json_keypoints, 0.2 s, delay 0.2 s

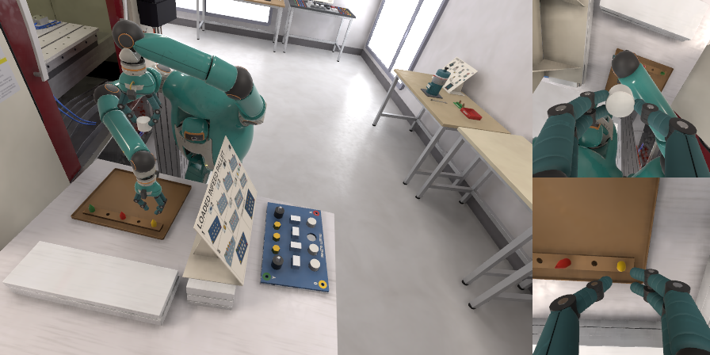R 486 63 114, -1 -1 -100, -36 93 -1, 24, tips 0 -21 145, 12 20 147, -12 20 147. L 449 53 484, -1 0 -100, 51 -86 0, 31, tips 0 25 145, 12 -24 146, -12 -24 146. Base. Camera 991 636 969, -71 -21 -67, -41 90 15
{"right": {"points": [486.9, 64.2, 233.7, 494.1, 42.4, 113.9, 478.2, 83.8, 113.6], "thumb": [0.0, -21.3, 145.2], "index": [11.5, 20.1, 146.6], "middle": [-11.5, 20.1, 146.6]}, "left": {"points": [449.6, 53.6, 603.6, 461.8, 31.1, 483.6, 435.7, 75.4, 483.6], "thumb": [0.0, 24.5, 144.7], "index": [11.5, -24.3, 146.2], "middle": [-11.5, -23.7, 145.9]}, "base": [0.0, 0.0, 0.000]}

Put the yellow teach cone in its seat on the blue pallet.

{"right": {"points": [494.0, 64.3, 203.8, 501.9, 42.6, 84.0, 486.1, 84.3, 83.7], "thumb": [0.0, -21.6, 144.9], "index": [11.5, 20.4, 146.3], "middle": [-11.5, 20.6, 146.3]}, "left": {"points": [449.5, 53.2, 603.6, 458.0, 37.0, 483.6, 439.3, 68.7, 483.6], "thumb": [0.0, 8.7, 139.4], "index": [11.5, -10.7, 142.4], "middle": [-11.5, -11.5, 142.3]}, "base": [-0.2, 0.1, 0.000]}
